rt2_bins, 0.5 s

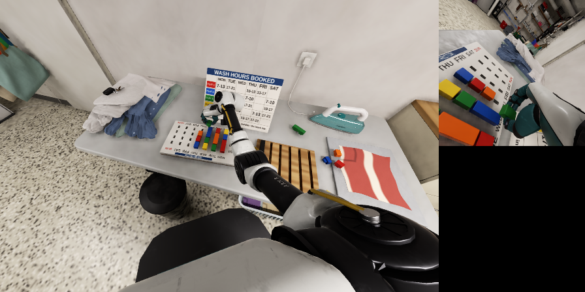R 661 -153 828, 22 2 -98, 52 84 14, 19, tips 15 29 124, 24 63 125, 6 63 125, -10 43 56, -22 41 51. Base. Head -17 52. Camera 88 -25 1419, 55 -18 -81, -30 -95 1

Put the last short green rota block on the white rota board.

0 128 128 128 128 128 128 243 128 128 128 128 128 128 128 128 128 128 128 128 128 128 128 128 128 139 128 128
